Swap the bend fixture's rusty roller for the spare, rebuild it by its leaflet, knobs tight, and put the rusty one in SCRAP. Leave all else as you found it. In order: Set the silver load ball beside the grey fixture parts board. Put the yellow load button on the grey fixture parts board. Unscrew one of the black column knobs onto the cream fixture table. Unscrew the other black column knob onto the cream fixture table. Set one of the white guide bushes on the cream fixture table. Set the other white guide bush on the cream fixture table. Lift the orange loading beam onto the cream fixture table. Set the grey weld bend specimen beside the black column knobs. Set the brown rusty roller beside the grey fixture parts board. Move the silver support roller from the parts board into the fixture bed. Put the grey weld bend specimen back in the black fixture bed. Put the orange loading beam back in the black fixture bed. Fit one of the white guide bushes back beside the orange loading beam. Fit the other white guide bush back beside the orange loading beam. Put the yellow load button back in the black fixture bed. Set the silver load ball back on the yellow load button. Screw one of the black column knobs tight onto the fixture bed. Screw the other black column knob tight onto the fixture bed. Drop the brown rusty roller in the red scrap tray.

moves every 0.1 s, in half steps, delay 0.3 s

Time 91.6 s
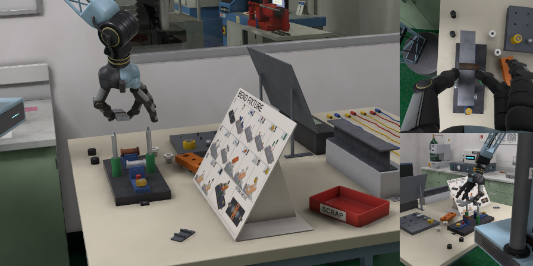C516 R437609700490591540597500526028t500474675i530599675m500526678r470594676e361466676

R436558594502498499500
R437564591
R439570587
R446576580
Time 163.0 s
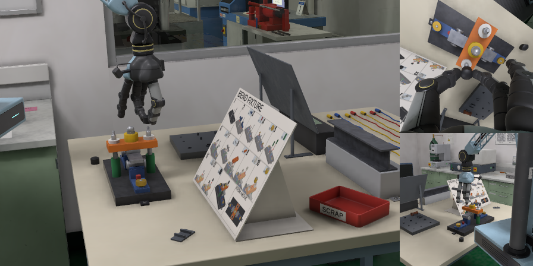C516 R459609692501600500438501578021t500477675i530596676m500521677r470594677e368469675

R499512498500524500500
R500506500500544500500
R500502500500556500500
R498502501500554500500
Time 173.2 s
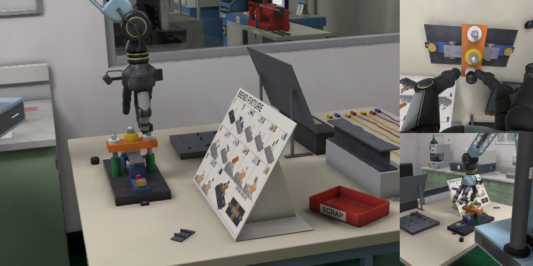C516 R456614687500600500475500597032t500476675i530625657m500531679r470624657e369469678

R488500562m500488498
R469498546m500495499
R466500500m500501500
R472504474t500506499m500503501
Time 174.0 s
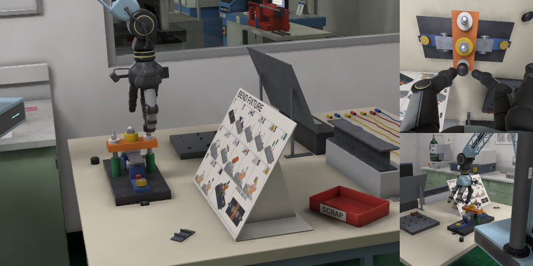C516 R458614694501600499474501597032t500468677i530625657m500523678r470624657e371469680

R500508500500466500500t500499500m500494500
R501506502500492500500
Rt500508498i500498502m500488496r500499501
Rt500522492i500494505m500469485r500496504
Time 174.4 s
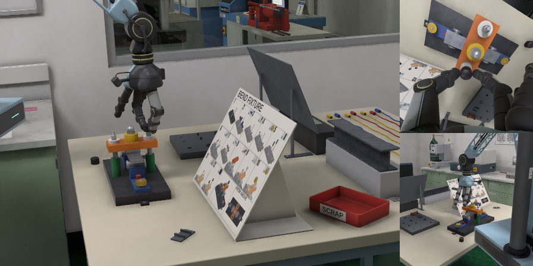C516 R458615692501600500439501579026t500474675i530625657m500523678r470624657e372471675

Rt500534484i500493506m500454471r500493506
R502500499500518500500t500535482i500492506m500451468r500492506
R500498500500546500500t500535482i500492506m500450468r500492506
R500498500500566500500t500534483i500492506r500492506
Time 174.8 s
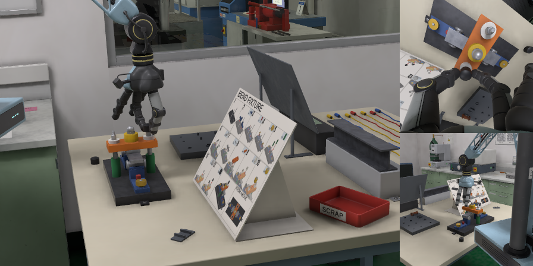C516 R458616692501600500436501577022t500475675i530623658m500520678r470623658e372471674

R500498500500572500500i500492505r500492505
R500498500500572500500i500492505r500492505
R500498500500570500500i500492505r500492505
R496498501500554500500i500492505m500451469r500492505
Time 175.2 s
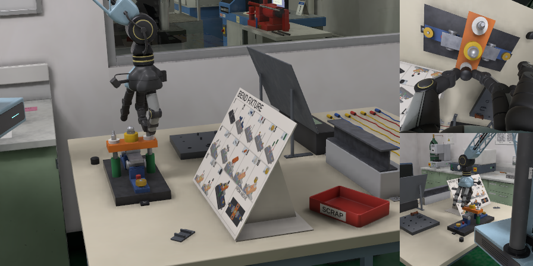C516 R459616692501600500459500591020t500476675i530613666m500520677r470614665e373471677

Ri500492505r500492505
Ri500493504r500491504
hold
hold
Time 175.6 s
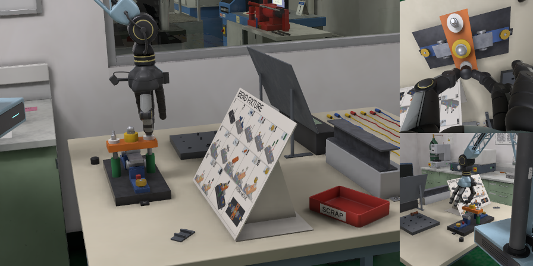C516 R459616692501600500505500600019t500476675i530604672m500518677r470604671e373470682

R493498500500518500500
R493498500500546500500
R496498501498564501500
R497498502498568501500
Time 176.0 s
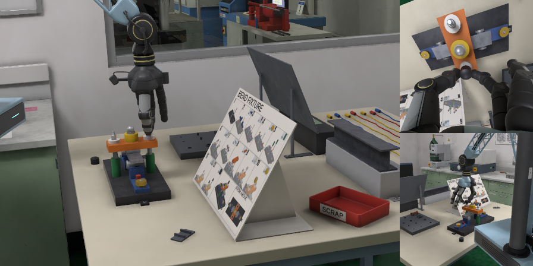C516 R459616692501600500507500600019t500477675i530597676m500518677r470595676e373470682

R498498501500552500500
R498498501500528500500t500532484i500499500m500453471r500499501
Rt500516494m500476490
R493496505t500499500i500501500m500501500r500500499
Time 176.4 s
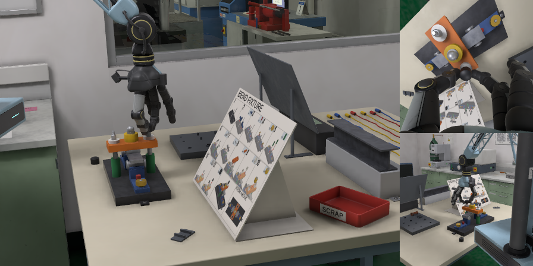C516 R459616692501600500543499590019t500476675i530597676m500519677r470595676e373469686

Rt500499500i500501500r500500499
Rt500499500m500501500
R495498503m500500499r500501500
Rt500499500i500501499m500501500r500503499
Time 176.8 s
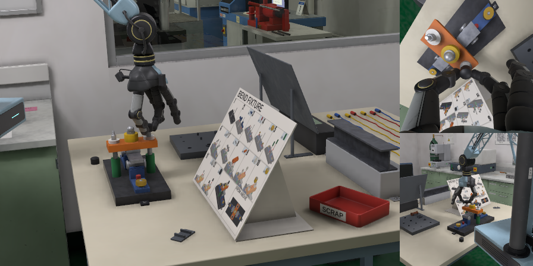C516 R460616692502600500554499584020t500476675i530597676m500519678r470594676e373469686

Rt500495500i500505497m500506500r500506498
Rt500494500i500515491m500508500r500516491
Rt500494500i500516490r500519489
R500486500t500498500i500516489m500503500r500519488
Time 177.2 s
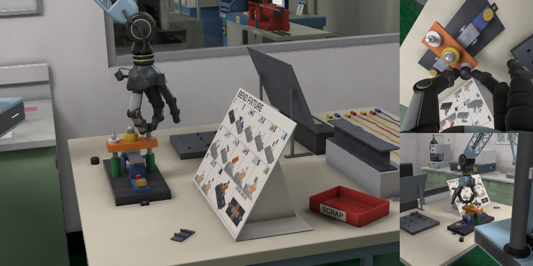C516 R459616692501600500554499584026t500473675i530597676m500522678r470596675e373469687

R500470500i500514489m500501500r500514490
R495454503500498500500i500511492r500509493
R489450508500494500500i500507494
R471464525500486500500r500503497
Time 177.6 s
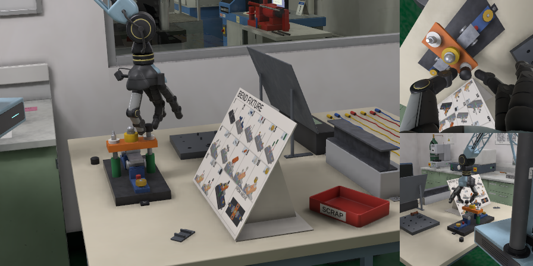C516 R459615693501600500554499584038t500467676i530613666m500529678r470615665e372469687

R451490544500478500500i500501499
R433518562500468500500i500501499
R422538570498462501500r500501499
R417552573500460503500
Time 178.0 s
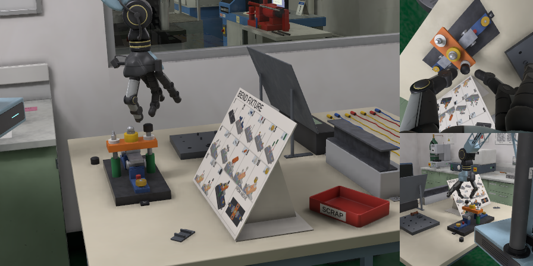C516 R456606695502600500549499587038t500468676i530623658m500529678r470623658e365465689

R418558575501462502500
R420562571500462500500
R422564570500462500500
R422568570501462502500
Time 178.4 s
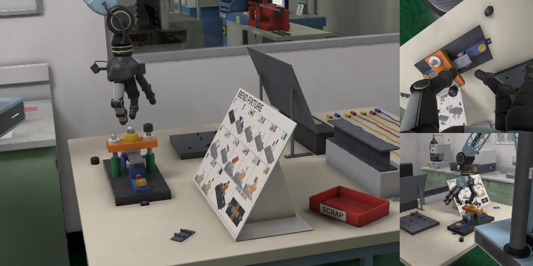C516 R440613709501600499526500597038t500468676i530624657m500529678r470624657e359462693

R425570567501464502500
R430566561500468500500
R440560554500472500500
R457548540503478500500
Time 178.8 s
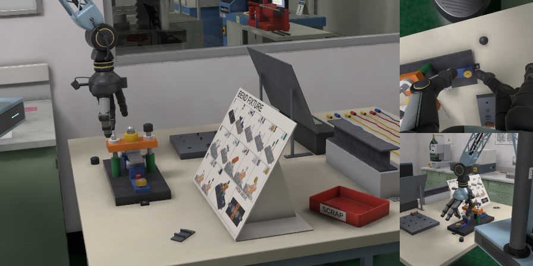C516 R424626723501600499498501600038t500468676i530624657m500529678r470624657e362463697

R473536524503486500500
R485520510
R493508505500498500500
hold
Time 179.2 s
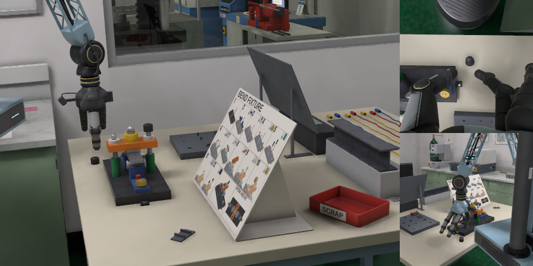C516 R411639735501600499477501597038t500468676i530624657m500529678r470624657e370466704

hold
R502512499
R502528499
R500540500
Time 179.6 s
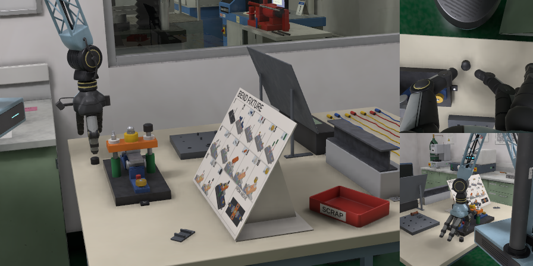C516 R410642736501600500475501597038t500468676i530624657m500529678r470624657e372467706

R500542500t500501500m500499500
R500534500500500500500t500504500m500495500
R500524500
R499512498t500504500
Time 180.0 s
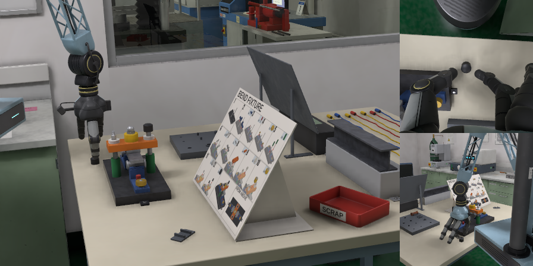C516 R410647736501600500475500597038t500468676i530624657m500529678r470624657e377470708

Rt500504500m500495500
R500500500t500504500
Rt500504500m500496500
Rt500499500m500499500
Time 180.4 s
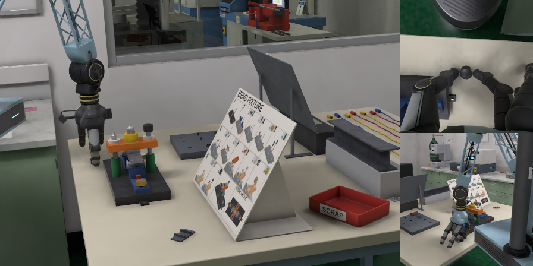C516 R410652736501600500475500597030t500471676i530624657m500525678r470624657e382474712

Rt500504499i500498502m500492498r500498502
Rt500509497i500495505m500485494r500496504
Rt500513495i500493506m500480492r500493506
R500498500i500492506m500482493r500492506
R500486500t500514495i500492506m500482493r500492506
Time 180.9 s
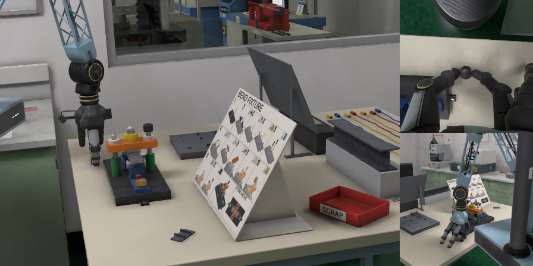C516 R410652736501600500475500597025t500473676i530624657m500522678r470624657e382473712

R502472499t500513496i500492506r500492506
R503450493500498500500i500492505r500492505
R507434485500496500500i500492505r500492505
R516424464501492502500i500492505r500492505e425462452
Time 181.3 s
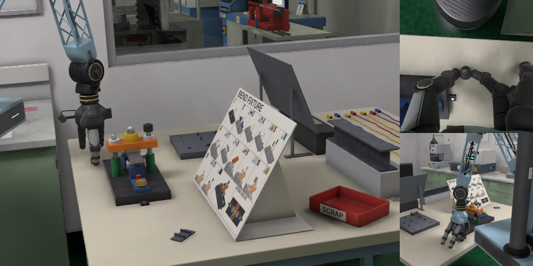C516 R410651736501600500475500597022t500475675i530615664m500520677r470616664e381473711

R525424446501488502500i500492505r500492505e419464469
R533426435501484502500i500492505r500492505e421468485
R537428428500482500500i500494503r500491504e430474491
R540432418498480501500e442482484
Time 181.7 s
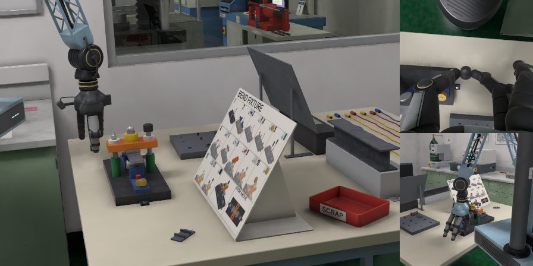C516 R412639732501600500472501596022t500475675i530606670m500520677r470607670e369466703

R544436410498480501500
R547438406500478500500i500497501r500498501
R547440403500476500500
R547448406497478500500
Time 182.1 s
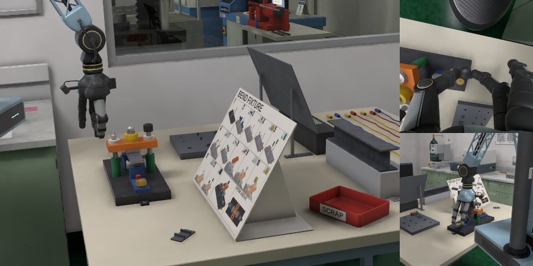C516 R419623718501600500460500592022t500475675i530598675m500520677r470596675e354460699

R544458413497480500500
R535470429497484500500
R525484448500488500500
R514496471500492500500
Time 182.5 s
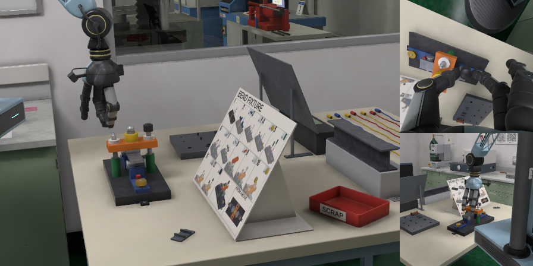C516 R429611698501600501446500584022t500475675i530595676m500520677r470594676e348459694

hold
R500500497497500500500
hold
hold
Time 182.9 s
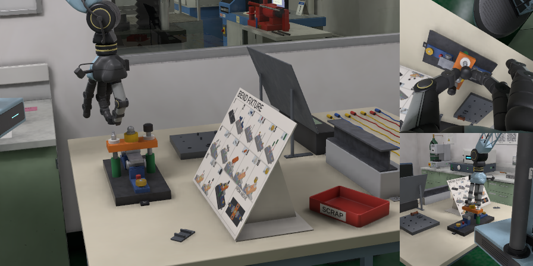C516 R434607686500600501438499578022t500475675i530595676m500520677r470594676e349460691

R500512500
R500522500499500498500
R500524500
R497520500
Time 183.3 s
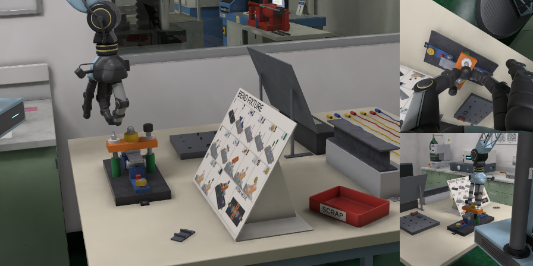C516 R434607686500600500438500578022t500475675i530595676m500520677r470594676e349460691

R499518498
R499516498500504500500
R500512500500524500500
R500514500500546500500
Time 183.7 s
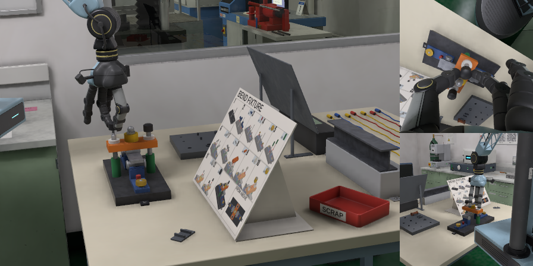C516 R434611686501600499438501578022t500475675i530595676m500520677r470594676e352461690

R500514500500556500500
R500512500500554500500
R500510500500536500500
hold
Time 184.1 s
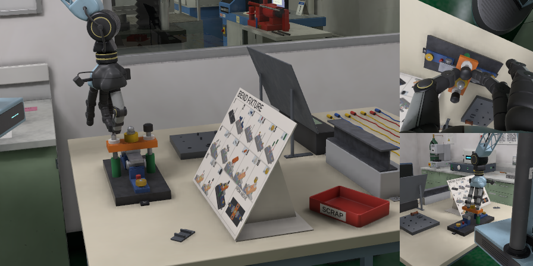C516 R434613686501600499451501587021t500475675i530595676m500519676r470594676e353461690

Ri500499500m500484495
hold
R500508500
R500500500
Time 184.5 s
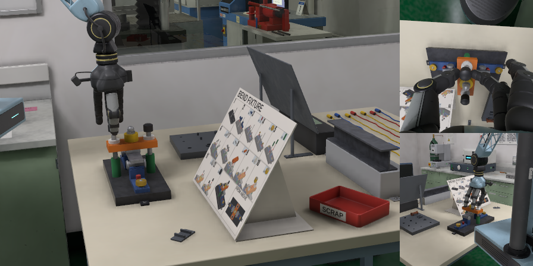C516 R434613686501600499475501597020t500475675i530595676m500519676r470594676e354461691

R500492500
hold
R500496500
hold
hold
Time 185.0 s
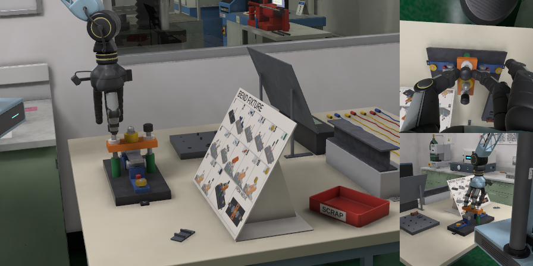C516 R434613686501600499475501597021t500476675i530594676m500520677r470594676e353461691

R500494500500490500500
R500488500500476500500
R500482500500460500500
R500480500500450500500
R499482498500454500500
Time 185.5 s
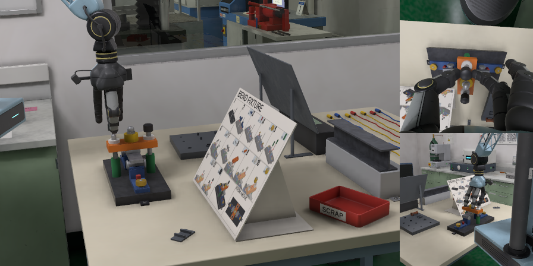C516 R434612686501600499473501596021t500476675i530594676m500520677r470594676e353461691

R500486500500466500500
R500492500501484502500
hold
R500500500500500500500
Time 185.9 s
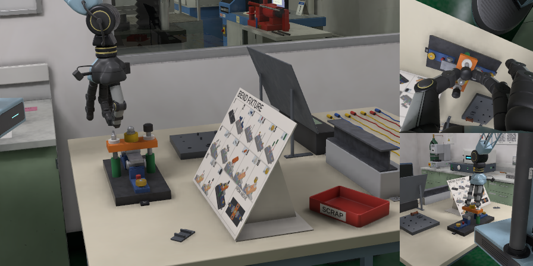C516 R434608686501600499444501583021t500476675i530594676m500520677r470594676e350460691

hold
R498502501
R498512501
R498520501
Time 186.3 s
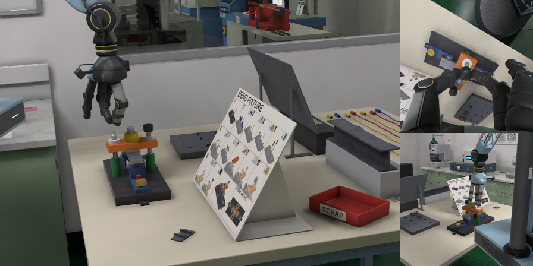C516 R434607686501600500438501579021t500476675i530594676m500520677r470594676e349460691

R500524500500498500500
R500522500
R499518498
R499516498500504500500
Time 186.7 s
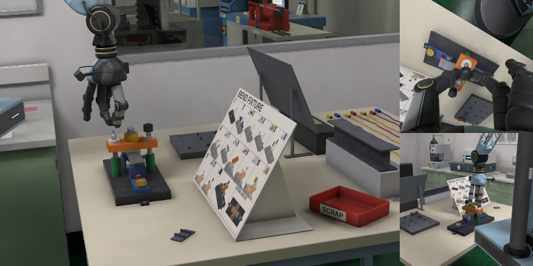C516 R434609686501600500438501579021t500476675i530594676m500520677r470594676e350460690

R500512500500524500500
R500508500500544500500
R500510500500556500500
R500512500500554500500
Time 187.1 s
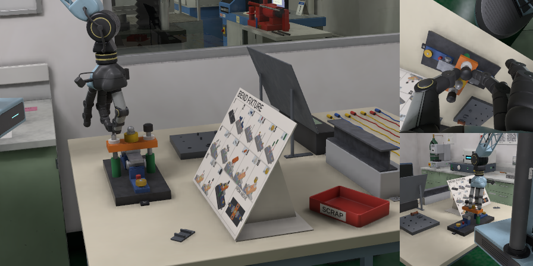C516 R434613686501600500438501579020t500476675i530594676m500520677r470594676e353461689

R500512500500536500500
hold
hold
hold
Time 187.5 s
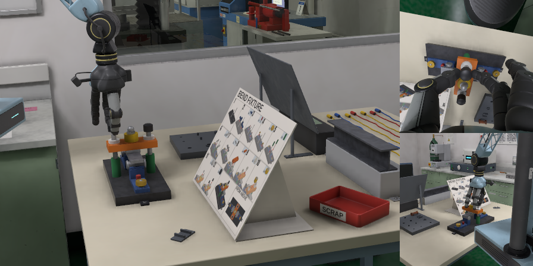C516 R434613686501600500469501595020t500476675i530594676m500520676r470594676e354461691

R500500500
R499492498
R499494498
R500496500
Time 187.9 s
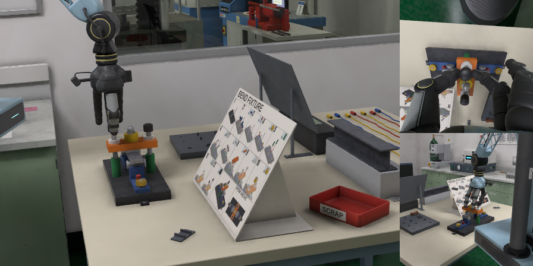C516 R434614686501600500475501597020t500476675i530594676m500520676r470594676e354461691

hold
hold
R500494500500488500500
R500488500500476500500
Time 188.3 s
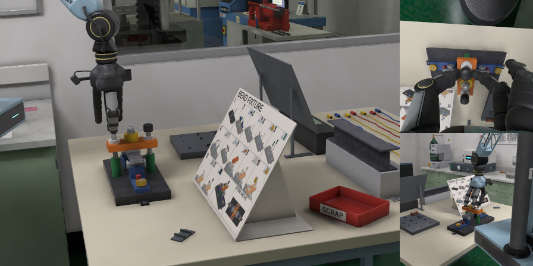C516 R434612686501600500475501597021t500476675i530594676m500520677r470594676e353461691

R500482500500460500500
R500478500500450500500
R499482498500454500500
R500486500500468500500
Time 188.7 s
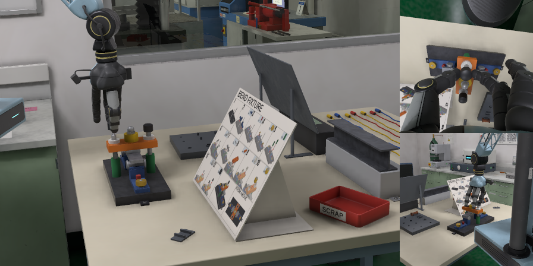C516 R434611686501600500467501594021t500476675i530594676m500520677r470594676e352460691

R500494500500484500500
hold
R498500501
hold
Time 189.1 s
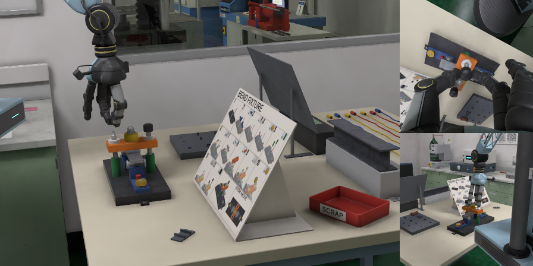C516 R434608686501600500440501580021t500476675i530594676m500520677r470594676e349460691

R500502500
R500510500
R500518500501500502500
R499522498
R499520498
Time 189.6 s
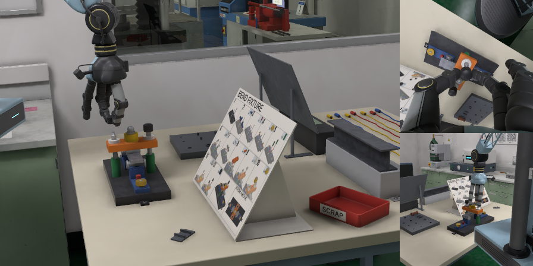C516 R434608686501600500438501578021t500476675i530594676m500520677r470594676e349459691

R500518500
R500516500499504498500
R500512500499522498500
R500506500500544500500
